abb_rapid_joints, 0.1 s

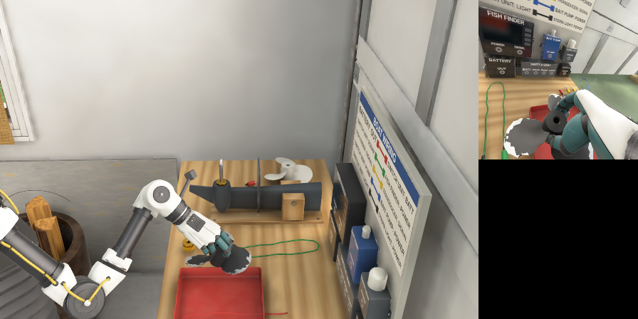R joints 22 31 109 -9 -102 82, 490 -475 972, 36 -4 -93, 12 -99 9, 43, tips 12 18 124, 23 75 125, 5 75 125, -10 43 56, -22 41 51. Torso joints 322. Base. Camera -185 -1223 1872, 61 60 -53, 70 -71 -1
MoveAbsJ [22.3,30.6,108.8,-8.7,-101.9,81.7], vmax, fine, tool0;
g_MoveTo 42.6;
Set_thumb [12.2,17.7,124.2];
Set_index [22.9,75.3,125.3];
Set_middle [5.1,75.3,125.3];
Set_ring [-9.9,43.1,55.7];
Set_little [-21.9,41.5,50.8];
Set_torso [322.4];
Set_base [0.0,0.0,0.0];

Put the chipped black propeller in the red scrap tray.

MoveAbsJ [13.7,38.9,110.3,-3.7,-102.0,94.5], vmax, fine, tool0;
g_MoveTo 28.1;
Set_thumb [18.8,65.7,104.2];
Set_index [20.8,50.2,118.3];
Set_middle [5.1,50.7,116.1];
Set_ring [-10.2,42.5,55.8];
Set_little [-21.4,41.5,51.1];
